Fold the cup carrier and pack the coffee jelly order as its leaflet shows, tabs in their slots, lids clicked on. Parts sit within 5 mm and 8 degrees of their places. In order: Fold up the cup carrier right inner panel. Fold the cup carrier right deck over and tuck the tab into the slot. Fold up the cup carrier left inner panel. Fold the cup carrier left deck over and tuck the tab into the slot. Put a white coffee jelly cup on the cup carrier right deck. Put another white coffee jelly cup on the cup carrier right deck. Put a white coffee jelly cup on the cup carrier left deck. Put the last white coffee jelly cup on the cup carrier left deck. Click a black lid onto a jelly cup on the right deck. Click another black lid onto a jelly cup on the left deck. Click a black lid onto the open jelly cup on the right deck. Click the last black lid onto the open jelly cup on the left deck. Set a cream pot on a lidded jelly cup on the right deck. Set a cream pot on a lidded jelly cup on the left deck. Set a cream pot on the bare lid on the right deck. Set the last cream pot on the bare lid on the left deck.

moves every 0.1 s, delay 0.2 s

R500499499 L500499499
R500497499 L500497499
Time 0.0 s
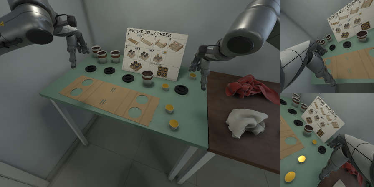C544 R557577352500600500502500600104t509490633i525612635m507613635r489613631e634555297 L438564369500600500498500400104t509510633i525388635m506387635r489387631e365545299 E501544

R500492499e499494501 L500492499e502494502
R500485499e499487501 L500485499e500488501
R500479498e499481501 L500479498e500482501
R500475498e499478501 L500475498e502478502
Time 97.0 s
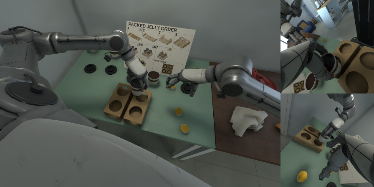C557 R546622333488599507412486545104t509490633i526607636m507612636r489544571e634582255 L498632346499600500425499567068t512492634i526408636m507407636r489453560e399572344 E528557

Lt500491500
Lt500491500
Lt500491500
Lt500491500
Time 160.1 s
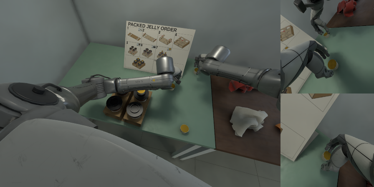C557 R597654398498600499522502597053t513516634i526586635m507586635r489543571e604570291 L550654367500600499430499428053t513484634i526415635m507414635r489457572e447619332 E528557

R503504502501501499500
L500499499
hold
hold
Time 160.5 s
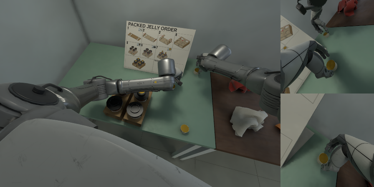C557 R600656401499600499524501597053t513516634i526586635m507586635r489543571e599572293 L551655367500600500431500428053t513484634i526415635m507414635r489457572e447620331 E528557

hold
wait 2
R498498497
hold
hold
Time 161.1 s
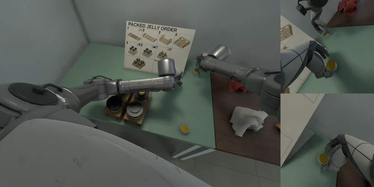C557 R600656401499600500524500597053t513516634i526586635m507586635r489543571e599573293 L551655367500600500431500428053t513484634i526415635m507414635r489457572e447620331 E528557

hold
L500502499
L499506499501499499500
L499510499
L500512499t500498500i500502500m500502500
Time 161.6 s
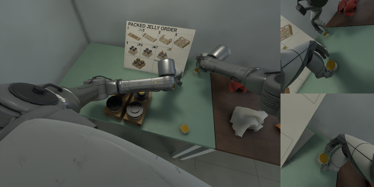C557 R600656401499600500524500597053t513516634i526586635m507586635r489543571e599572293 L551656367500600500431500428053t513484634i526415635m507414635r489457572e447621331 E528557

L500511499t501495500i500505500m500505500
L500507499t501492500i500508500m500508500
L500503499t502490500i500510500m500510500
L500501499t501493500
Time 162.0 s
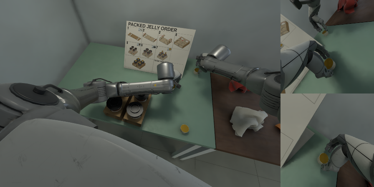C557 R600656401499600500524500597053t513516634i526586635m507586635r489543571e599572293 L551660367500600500431500427049t513482634i526417635m507416635r489457572e447622329 E528557

Lt500496499i500501499m500502499r500500499
Lt500493498i499501499r500500497
Lt500493498
L500500499t501492499i499505500m500505499r500500497
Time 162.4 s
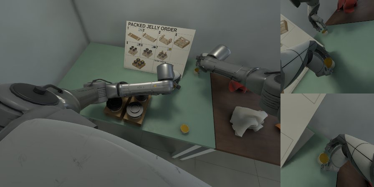C557 R600656401499600500524500597053t513516634i526586635m507586635r489543571e599572293 L551662367501600500431501427037t514476634i526423635m507422635r489457571e447622329 E528557

Lt500493499r500500497
L499499499
L496494499500501500500t500493499r500500497
L490488500500503500500
L478483502500508500500t500492499r500499497
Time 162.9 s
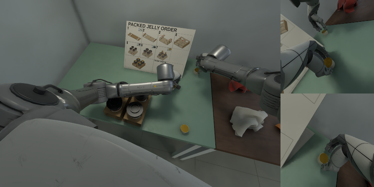C557 R600656401499600500524500597053t513516634i526586635m507586635r489543571e599572293 L550661367501600500431501427036t514476634i525424636m507423635r489457566e446622329 E528557

L466481503500512500500
R499498497 L460481504500515500500
L460481504500517500500t500492498i500503499r500499498
L462481503499518501500t500492498
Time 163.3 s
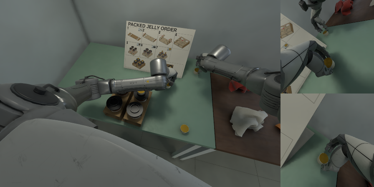C557 R600656401499600500524500597053t513516634i526586635m507586635r489543571e599572293 L541656368501600501424501435036t514476634i525424636m507423635r489456563e436618332 E528557

L464482502499519501500t500492498r500499499
L465483500499519500500t500492499
L466483498499518500500t500492499
L467484496499518500500t500492499
